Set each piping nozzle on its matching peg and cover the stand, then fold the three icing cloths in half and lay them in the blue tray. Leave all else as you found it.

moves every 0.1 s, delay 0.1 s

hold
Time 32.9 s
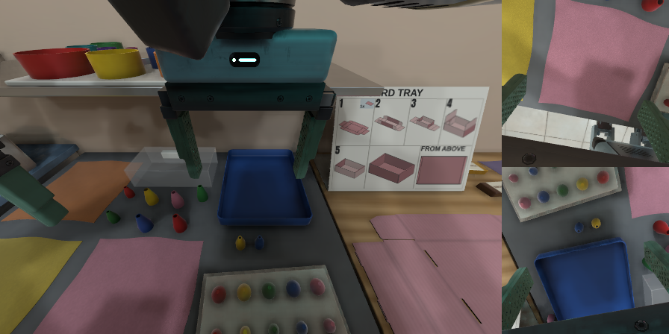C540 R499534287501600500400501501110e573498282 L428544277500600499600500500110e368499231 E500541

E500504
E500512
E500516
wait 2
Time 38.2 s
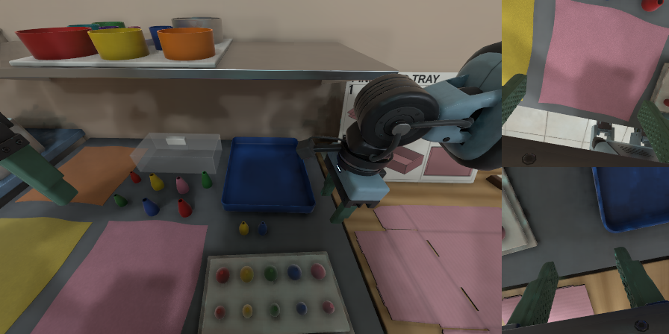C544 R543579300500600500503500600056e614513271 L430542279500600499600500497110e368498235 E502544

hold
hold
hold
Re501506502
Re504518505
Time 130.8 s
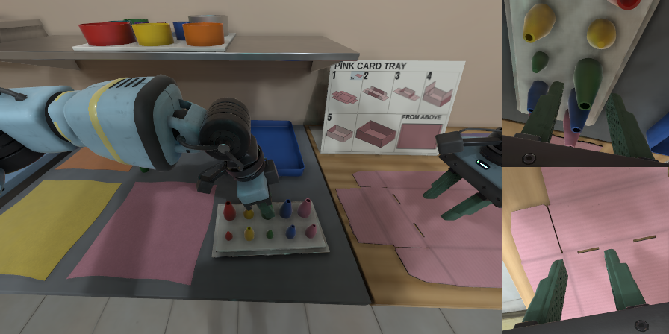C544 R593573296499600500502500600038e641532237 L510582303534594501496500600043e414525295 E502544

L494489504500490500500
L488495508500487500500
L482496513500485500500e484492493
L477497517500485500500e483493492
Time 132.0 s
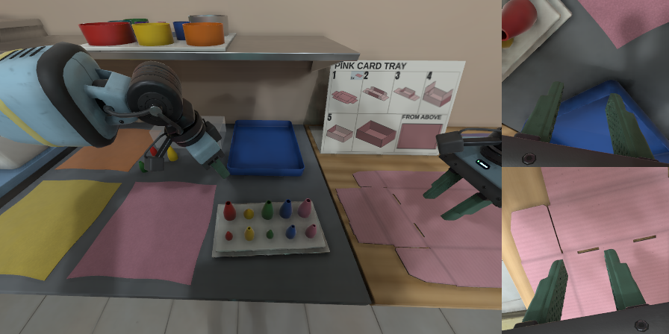C544 R593573296499600500502500600038e641532237 L478576327526594522435500576043e392522284 E502544

L470500520501485501500
L472501519500485500500
L472502519500485500500
L472503519500485500500
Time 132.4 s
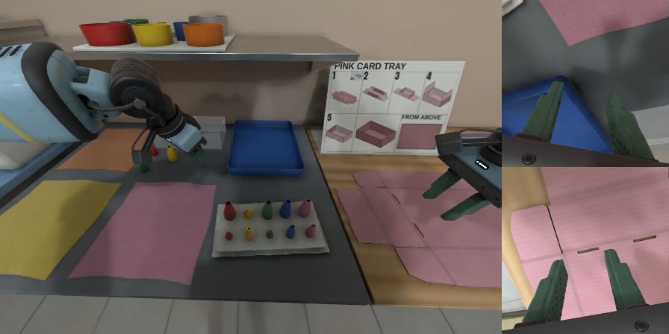C544 R593574296499600500502500600038e641532237 L465577336520594528420500560043e387523281 E502544

L472504518500485500500
L472505519500485500500
L472506519500485500500e494500495
L472507518500485500500
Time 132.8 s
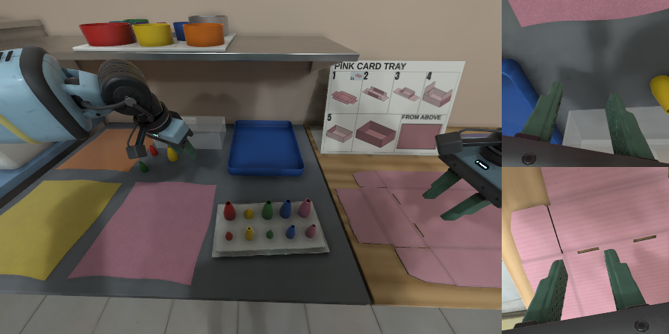C544 R593574296499600500502500600038e641532237 L452579344513594531408500539043e384524279 E502544

L471507518501485501500
L471509518500485501500
L472509518500485500500
L475508517500486500500
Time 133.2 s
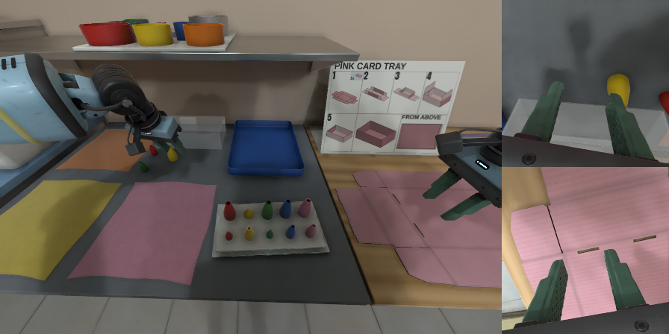C544 R593573296499600500502500600038e641532237 L440583353505594534402499517043e382526278 E502544

L478508514500488500500
L483506510501491500500
L488504507501494500500
L494502504500497500500
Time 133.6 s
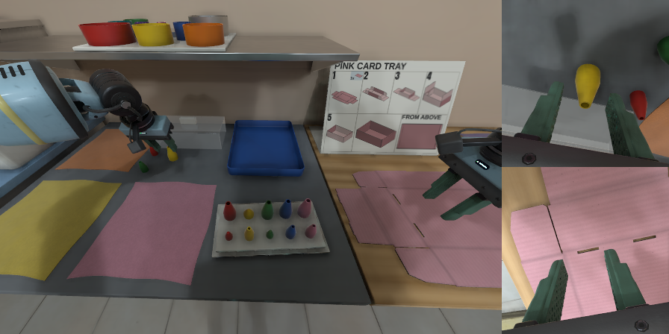C544 R593573296499600500502500600038e641532237 L432585357501594535400500503043e382528278 E502544

hold
hold
hold
hold
L501503501500500500503
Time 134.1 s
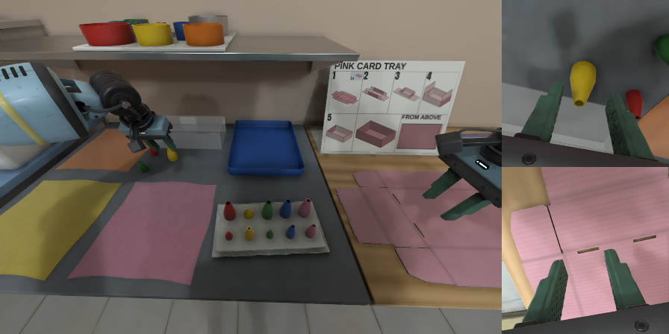C544 R593574296499600500502500600038e641532237 L432585358500594534400500502043e382528278 E502544

L501506502
L500509503
L500511504
L501512505e504503504
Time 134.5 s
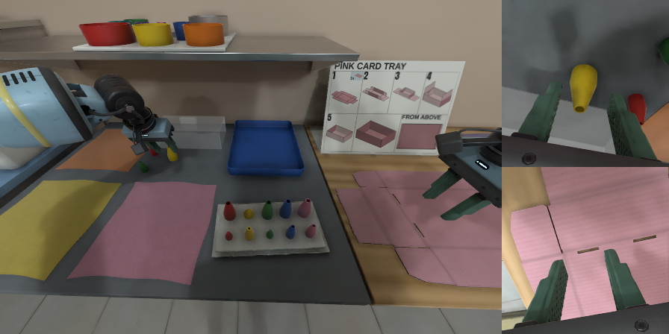C544 R593574296499600500502500600038e641532237 L432589359500594534400500502046e383530280 E502544

L501513506e505503505
L500512505e504503504
L500511504
L500508503
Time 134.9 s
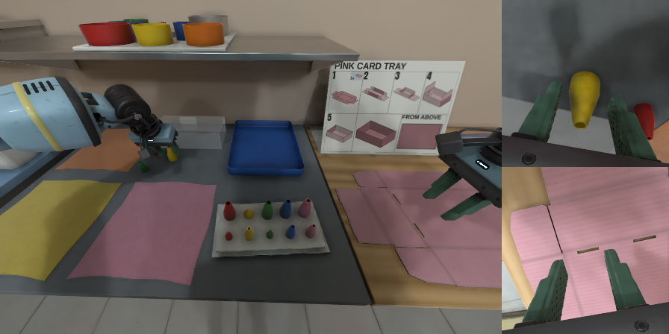C544 R593573296499600500502500600038e641532237 L432594361500594534400500502046e385531281 E502544

L501504502
L500502501
hold
hold
L500500500500500500495
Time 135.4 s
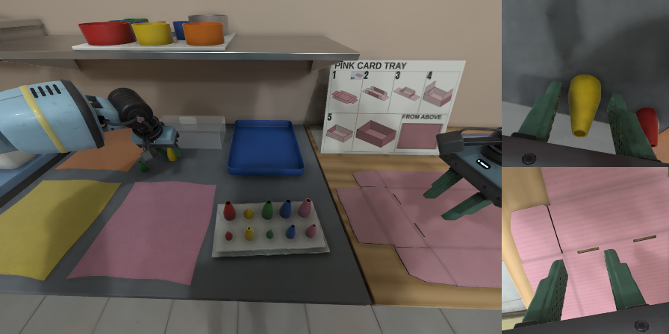C544 R593573296499600500502500600038e641532237 L432595362501594534400500502046e385531281 E502544

hold
L500500500500500500495
hold
L500500500500500500495
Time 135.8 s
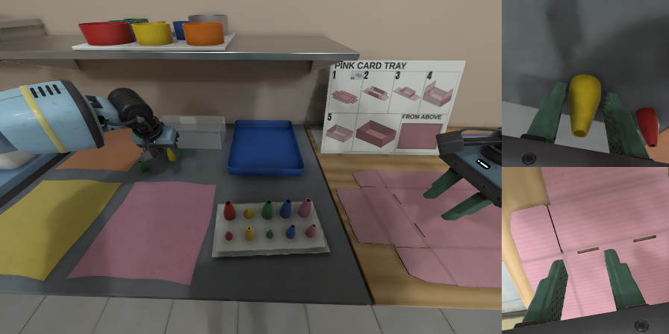C544 R593573296499600500502500600038e641532237 L432595362501594534400500502037e385531281 E502544

hold
L500501500500500500495
hold
hold
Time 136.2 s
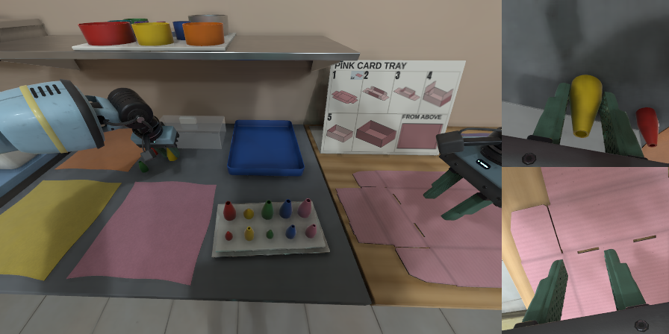C544 R593573296499600500502500600038e641532237 L432596362501594535400500502031e385531281 E502544

hold
L500500500500500500495
L500499499
L501493496
L501485492
L501478487
L503474483500501500500
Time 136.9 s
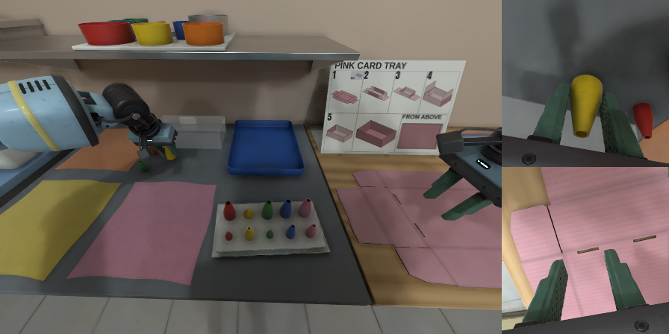C544 R593573296499600500502500600038e641532237 L432590358500594535400500502031e383529279 E502544

L505478482499504500500
L507484482499508500500
L510489483500512500500
L514490483500515500500
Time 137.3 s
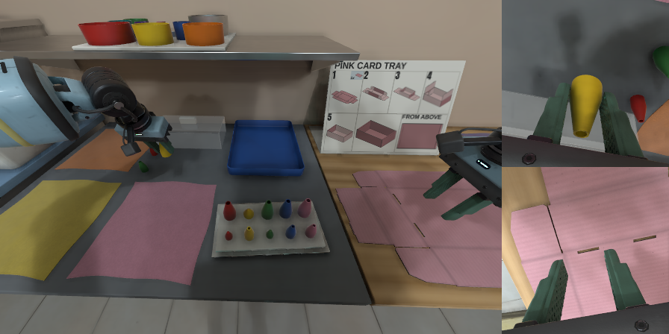C544 R593573296499600500502500600038e641532237 L436582350504594534401500514031e379526275 E502544

L518491483500516500500
L521492483500515500500e500493498
L524493484500515500500
L526494484500516500500
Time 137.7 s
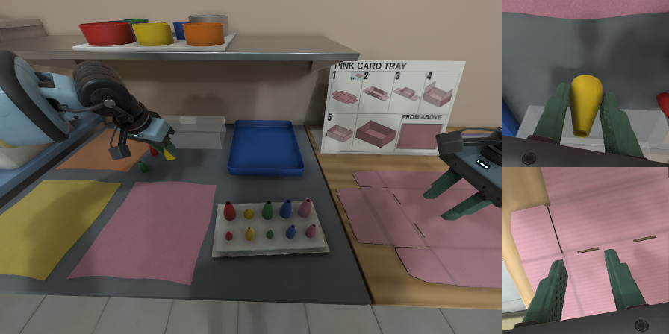C544 R593573296499600500502500600038e641532237 L444578343512594533407499536031e379524274 E502544

L527495483499516500500
L527495483499515500500
L527496484500515500500
L527498484500515500500
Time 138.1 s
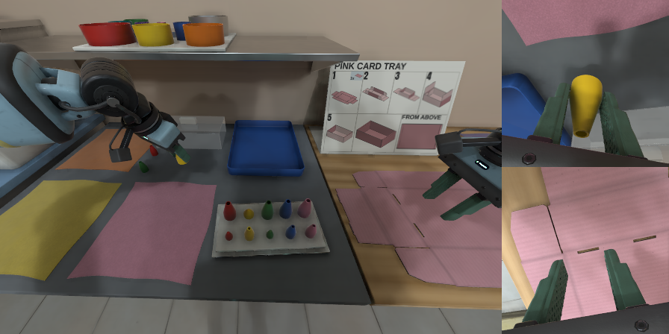C544 R593574296499600500502500600038e641532237 L456576335519594528418499558031e381524276 E502544

L526499483500515500500
L525499483500515500500
L524500483500515500500e508498506
L524500482500516500500e509496506
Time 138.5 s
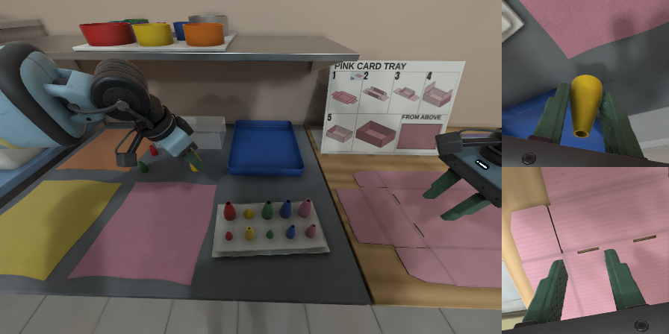C544 R593573296499600500502500600038e641532237 L467576328525594523434499575031e385523279 E502544

L524499482500516500500
L524500482500515500500
L525501482500515500500
L525500482500515500500
